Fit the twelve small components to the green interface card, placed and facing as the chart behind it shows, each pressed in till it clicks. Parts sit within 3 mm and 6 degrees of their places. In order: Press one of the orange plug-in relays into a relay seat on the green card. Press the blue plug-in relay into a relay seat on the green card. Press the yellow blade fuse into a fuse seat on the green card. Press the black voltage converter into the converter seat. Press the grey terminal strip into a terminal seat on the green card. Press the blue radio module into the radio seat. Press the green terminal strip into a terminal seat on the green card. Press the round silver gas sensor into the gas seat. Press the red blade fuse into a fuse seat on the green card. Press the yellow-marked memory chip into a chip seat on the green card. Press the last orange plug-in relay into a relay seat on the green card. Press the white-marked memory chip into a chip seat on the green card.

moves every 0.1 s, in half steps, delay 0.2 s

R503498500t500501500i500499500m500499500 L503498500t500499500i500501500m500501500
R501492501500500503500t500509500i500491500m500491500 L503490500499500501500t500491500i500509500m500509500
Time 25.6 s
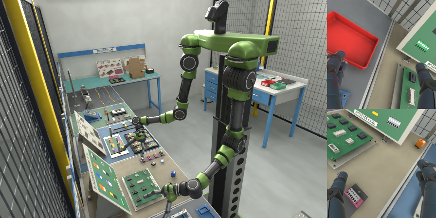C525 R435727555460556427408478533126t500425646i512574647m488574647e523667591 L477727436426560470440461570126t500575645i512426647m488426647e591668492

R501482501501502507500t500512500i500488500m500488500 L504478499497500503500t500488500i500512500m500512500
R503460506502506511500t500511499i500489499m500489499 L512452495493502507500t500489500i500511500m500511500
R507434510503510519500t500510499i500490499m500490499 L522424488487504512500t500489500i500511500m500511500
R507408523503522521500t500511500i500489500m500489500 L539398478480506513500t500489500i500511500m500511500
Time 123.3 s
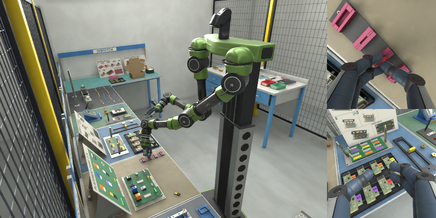C525 R457696635418557496495500600030t500476645i512523646m488523646e568677601 L460740562508600504462507408000t500505642i512494646m488499643e532652536

L521454371501496499500
L525468345
L525478334501496499500
L524488330501496499500
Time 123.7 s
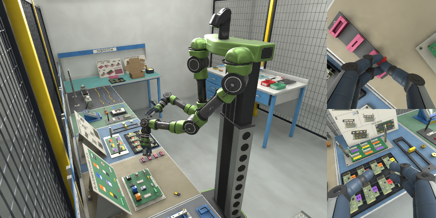C525 R457696635418557495495500600030t500476645i512523646m488523646e568677601 L461732551509600504463507407000t500505643i512494646m488499643e540661527

L523494328501496499500
L524502330
L524508333501498499500
L522514345500498500500
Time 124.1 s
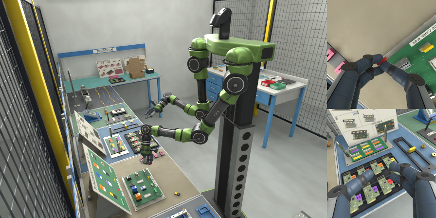C525 R457696635418557496495500600030t500476645i512523646m488523646e568677601 L465730524509599506465509407000t500505643i512494646m488499643e549668514

L520516364500498500500i500519490
L517518396500498500500
L512514430
L508510461
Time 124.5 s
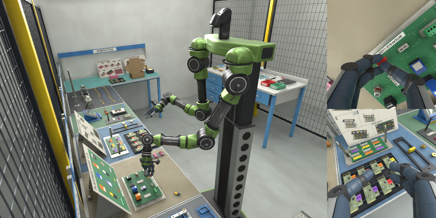C525 R457696635418557496495500600030t500476645i512523646m488523646e568677601 L468732499510599507466510406000t500505643i512494646m488499643e555671506

hold
hold
hold
hold
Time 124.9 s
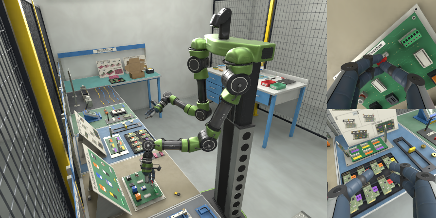C525 R457696634418557496495500600030t500476645i512523646m488523646e568677601 L470734490510599507467510406000t500505643i512494646m488499643e556672503

L500504497513496494500
L500508494526494487500
L500510494526494490500
L500510497
L501508499t500488494
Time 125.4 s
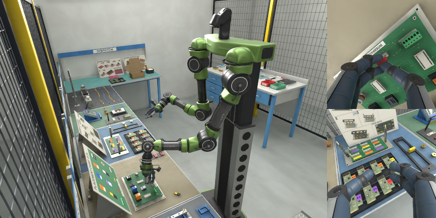C525 R457696635418557496495500600030t500476645i512523646m488523646e568677601 L470735490512598513468516407000t500505643i512494646m488499643e555671502

L503508500
L503510500501500499500
L504512499
L504516499
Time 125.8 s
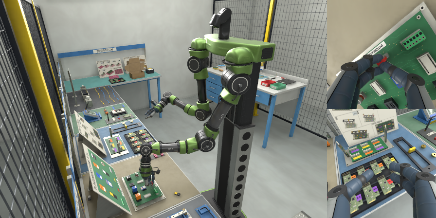C525 R457696634418557496495500600030t500476645i512523646m488523646e568677601 L469736490514597520470523407000t500505643i512494646m488499643e553670501

L506518500500500500500
L506520500t500489495i500520489
L506520500
hold
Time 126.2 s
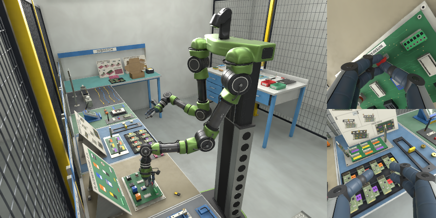C525 R457696635418557496495500600030t500476645i512523646m488523646e568676601 L469737490515597520470524408000t500505642i512494646m488499643e552670501

Lt500487493i500516492
hold
L507516502
hold
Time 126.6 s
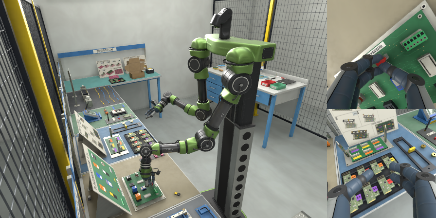C525 R458696635418557496495500600030t500476645i512523646m488523646e568677601 L469738489514597520470524407000t500504641i512494646m488499643e552670501

L507514502
Lt500490496i500519492
hold
Lt500493497i500514494m500506497
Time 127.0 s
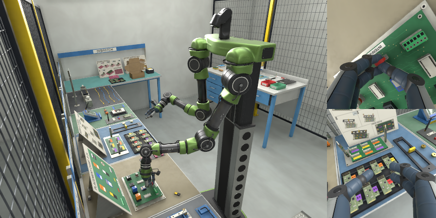C525 R457696635418557496495500600030t500476645i512523646m488523646e568677601 L469738489515597520470524407000t500502640i512493646m488499643e552670501

L507506502t500498499i500505498m500502499
L506500503t500501500i500500499m500499500
L506494503491504505500t500503500i500498499m500499500
L504486504483510508500t500504500i500497499m500498500
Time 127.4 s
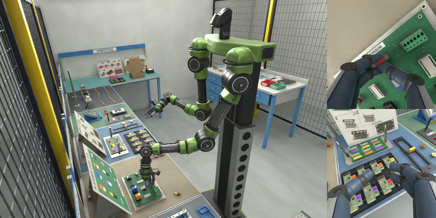C525 R457696635418557496495500600030t500476645i512523646m488523646e568677601 L470738489515597520470524408000t500502640i512492647m488498644e552670501

L504474504475512512500m500498500
L503466503474512513500t500501500
L501470501480510510500t500498500
Lt500499500i500498500m500497500
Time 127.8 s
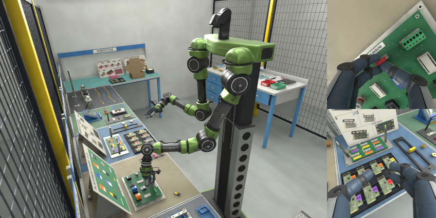C525 R457696634418557496495500600030t500476645i512523646m488523646e568677601 L470737490512598513466516407000t500507640i512489646m488496644e555672502

Lt500504503m500494502
Lt500507504m500493502
Lt500507504
Lt500505502i500499500m500496501
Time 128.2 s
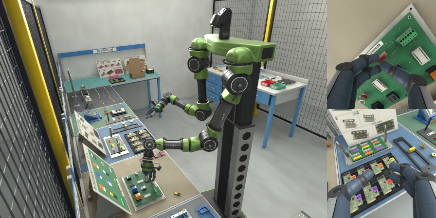C525 R457696635418557496495500600030t500476645i512523646m488523646e568677601 L470733490508600504462507408000t500506641i512487646m488493644e558672503

Lt500499501i500503500m500502501
Lt500497501i500504500
Lm500504501
Lt500496500i500504500m500505500
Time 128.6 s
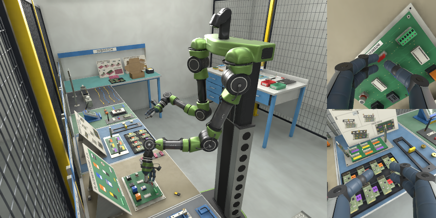C525 R457696635418557496495500600030t500476645i512523646m488523646e568677601 L469733490508600503462506408009t500513645i512487646m488488646e558672503

Lt500495500i500504500m500505500
Li500504500m500505499
L503500500t500499500i500500501m500501500
L503504500t500496498i500503499m500504499
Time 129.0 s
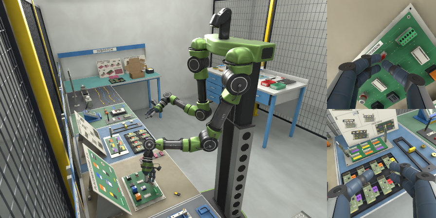C525 R457696635418557496495500600030t500476645i512523646m488523646e568677601 L469733490508600504462506408000t500508645i512492646m488493647e558672503

L506510500t500492496i500506497m500507497
L506514500t500488494i500510495m500510495
L506516500t500492496i500506497m500507497
L506518500t500490495i500508497m500508496
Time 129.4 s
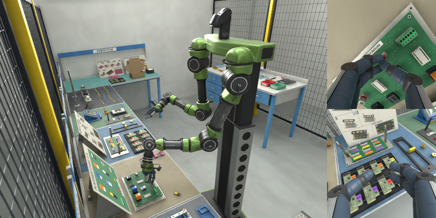C525 R457696635418557496495500600030t500476645i512523646m488523646e568677601 L470734490508600503462506408000t500504644i512495646m488496646e558672503

L506522500
hold
Lt500491496
L503506500
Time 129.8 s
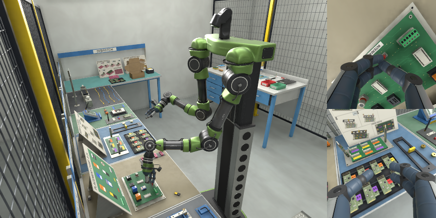C525 R458696635418557496495500600030t500476645i512523646m488523646e568676601 L470735490508600503462506408000t500503643i512495645m488497645e558672503

L501500499
hold
L501500499
hold
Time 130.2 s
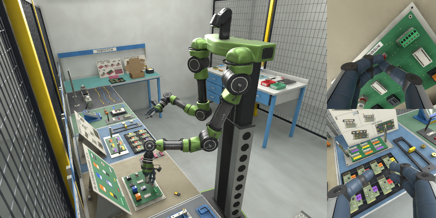C525 R457696635418557496495500600030t500476645i512523646m488523646e568677601 L470735490509600503462506408000t500503644i512495645m488497645e558672503

L503500500
hold
hold
Lt500493496i500505497m500506497
L503498500t500503499i500497499m500497499
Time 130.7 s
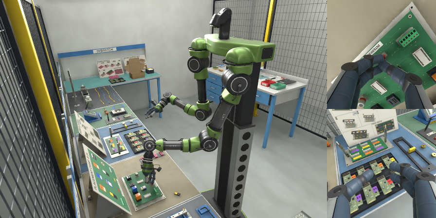C525 R457696635418557496495500600030t500476645i512523646m488523646e568677601 L470735490508600503462506408000t500503644i512495646m488497645e558672503

Lt500514501i500488501m500486501
L503494500t500518502i500485501m500483501
L507480499501500504500
L519468494500502508500i500493501
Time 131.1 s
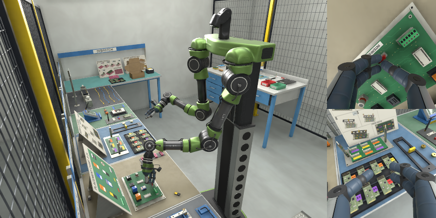C525 R457696635418557496495500600030t500476645i512523646m488523646e568677601 L470735490508600504462507408004t500511644i512489646m488490646e558672503

L563470478498508515500
L610482460498512521500
L646504446496514517500
L657520441497512511500
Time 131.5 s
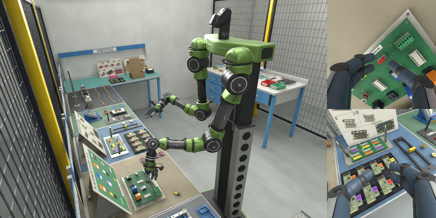C525 R457696635418557496495500600030t500476645i512523646m488523646e568677601 L474731488503600503459504409025t500522645i512480647m488480646e563674503

L650532445497510503500
L633538453497506497500
L600534464497502494500
L569528475
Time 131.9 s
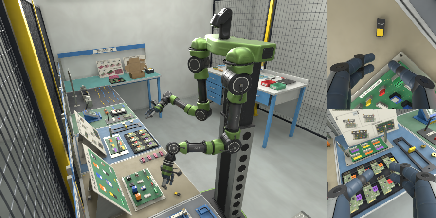C525 R458695634418557496495500600030t500476645i512523646m488523646e568677601 L498734479497600502453500412025t500522645i512480647m488479646e591677503

L539518486499498496500
hold
hold
L504500499
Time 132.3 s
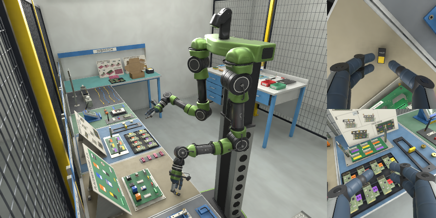C525 R457696634418557496495500600030t500476645i512523646m488523646e568677601 L509738475500600501453501412025t500522645i512480647m488479646e602677506

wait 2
L503506500
L503514500
L503524500503500500500
L501526499
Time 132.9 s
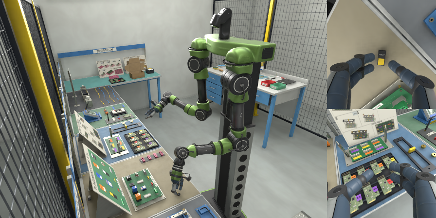C525 R457696634418557496495500600030t500476645i512523646m488523646e568677601 L509739475501600501454501411025t500522645i512480647m488479646e602677506

L501524499
L501518499
L501512501
hold
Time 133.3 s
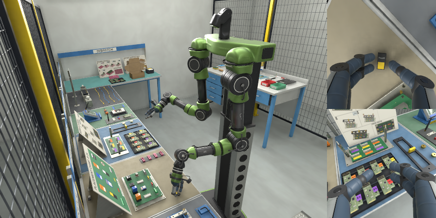C525 R457696634418557496495500600030t500476645i512523646m488523646e568677601 L509743475501600502454502411025t500522645i512480647m488479646e601677506

hold
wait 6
Lt500495500i500505500m500504500
hold
Li500505500m500504500
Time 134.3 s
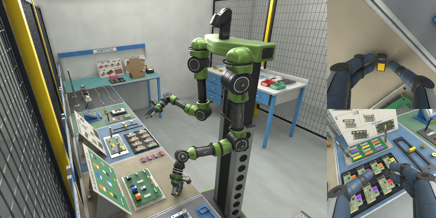C525 R457696634418557496495500600030t500476645i512523646m488523646e568677601 L509744475501600502454502411025t500522645i512480647m488479646e601677506

L503502500t500495500i500505500m500504500
Lt500495500i500505500m500504500
Lt500495500i500506500m500504500
L503502500t500499499i500502499m500501500
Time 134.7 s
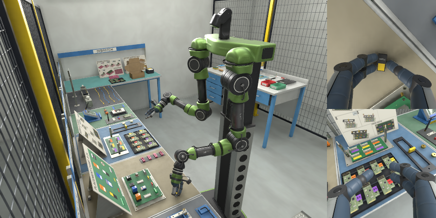C525 R457696634418557496495500600030t500476645i512523646m488523646e568677601 L509744475501600502454502411015t500517645i512485647m488484646e601677506

Lt500497498
L501498501500500500500m500501499
L500486500t500497499
L485466498501486507500i500502499
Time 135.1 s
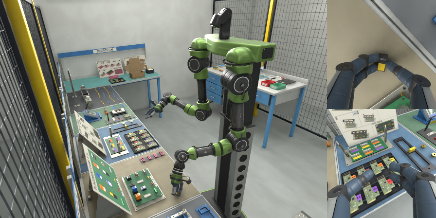C525 R457696634418557496495500600030t500476645i512523646m488523646e568677601 L509744475501600502454502411013t500516645i512487647m488485647e601677506

L454442493505466517500
L424430491507446523500
L402432487510432523500
L387444486510424520500
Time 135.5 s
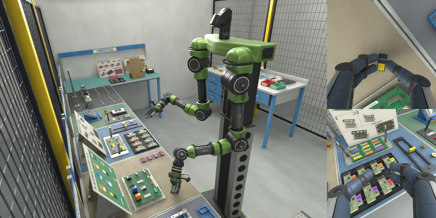C525 R457696634418557496495500600030t500476645i512523646m488523646e568677601 L505739475495600503463501407013t500516645i512486647m488485646e600677505

L378458484509420516500
L373476485505420506500
L370494485504422496500
L382512488499432484500
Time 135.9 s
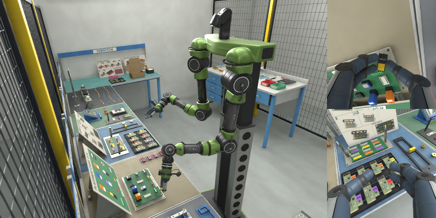C525 R457696634418557496495500600030t500476645i512523646m488523646e568677601 L487730472483598503503504400013t500516645i512486647m488485646e584677503

L404526490498448474500
L434528492499466472500
L463522495498482474500
L485514498
